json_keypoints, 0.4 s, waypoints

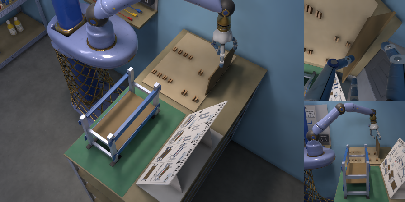R 631 222 189, 14 0 -99, 99 0 14, 94, tips 0 -8 147, 68 39 146, -68 39 146. Base. Camera 938 -775 1259, -32 45 -83, 81 59 1
{"arm": {"points": [614.8, 222.8, 307.9, 574.7, 222.1, 181.2, 687.7, 222.6, 196.9], "thumb": [0.0, -8.1, 146.8], "index": [67.7, 39.4, 146.5], "middle": [-68.1, 39.3, 146.1]}, "base": [0.0, 0.0, 0.000]}

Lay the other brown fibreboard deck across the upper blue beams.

{"arm": {"points": [616.3, 221.6, 306.3, 577.2, 221.3, 179.4, 689.8, 221.8, 195.7], "thumb": [0.0, -8.1, 146.3], "index": [67.3, 39.7, 146.4], "middle": [-67.6, 38.8, 146.2]}, "base": [0.1, 0.0, 0.000]}
